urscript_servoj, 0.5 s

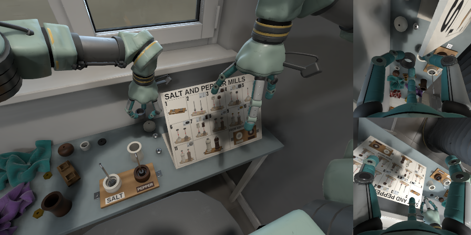R joints 119 63 -84 124 -113 139 104, 336 -304 333, 0 0 -100, 0 100 0, 142, tips 0 -82 147, 71 41 147, -71 41 147. L joints 111 -6 -112 74 -102 92 -88, 540 -73 198, 19 11 -98, -69 -69 -21, 40, tips 0 28 146, 24 -13 148, -24 -15 147. Torso joints 327. Base. Head -21 44. Camera 102 -33 585, 67 -26 -70, -36 -93 0
servoj([2.0851, 1.1003, -1.4591, 2.1647, -1.9666, 2.4260, 1.8088]) # right
rq_move(0) # right
set_thumb([0.000, -0.082, 0.147]) # right
set_index([0.071, 0.041, 0.147]) # right
set_middle([-0.071, 0.041, 0.147]) # right
servoj([1.9458, -0.0963, -1.9591, 1.2971, -1.7744, 1.5995, -1.5278]) # left
rq_move(183) # left
set_thumb([0.000, 0.028, 0.146]) # left
set_index([0.024, -0.013, 0.148]) # left
set_middle([-0.024, -0.015, 0.147]) # left
set_torso([0.327])
set_base([0.000, 0.000, 0.0000])
set_head([-0.3668, 0.7700])

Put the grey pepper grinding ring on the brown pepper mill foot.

servoj([2.0854, 1.1019, -1.4601, 2.1644, -1.9675, 2.4259, 1.8066]) # right
servoj([2.1360, 0.0012, -1.8664, 1.9286, -1.8796, 1.5705, -1.1118]) # left
rq_move(209) # left
set_thumb([0.000, 0.028, 0.147]) # left
set_index([0.018, -0.013, 0.146]) # left
set_middle([-0.018, -0.014, 0.146]) # left
set_base([0.000, 0.000, -0.0001])
